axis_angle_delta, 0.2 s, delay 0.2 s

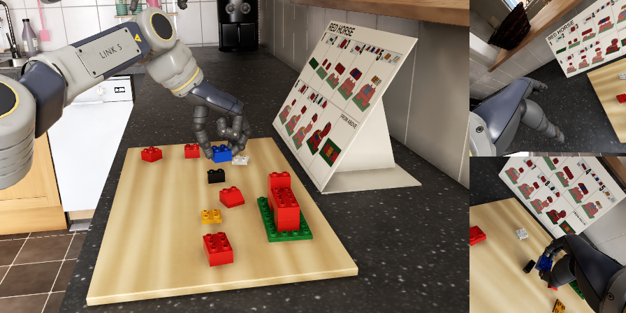R 537 -218 981, 0 0 -100, 100 -2 0, 25, tips 15 27 124, 24 67 125, 6 67 125, -10 40 61, -21 40 55. L 535 147 1218, 0 0 -100, -100 0 0, 96, tips 15 12 123, 21 -106 124, 4 -106 125, -13 -107 122, -28 -104 102. Base. Camera 286 -906 1253, 35 86 -36, 92 -39 -3

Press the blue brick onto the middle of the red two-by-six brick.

right position: 2.7 -11.3 2.7; rotation: -0.02 -0.02 -1.00 11.6; gripper: 1.1; thumb: 0.3 3.3 -1.3; index: -0.3 -1.9 -0.6; middle: 0.0 -1.6 -0.7; ring: 0.0 0.0 -0.3; little: 0.0 0.0 -0.2
left position: 0.0 0.0 0.0; rotation: 0.51 0.86 0.01 0.1
base: 0.0 0.0 0.0
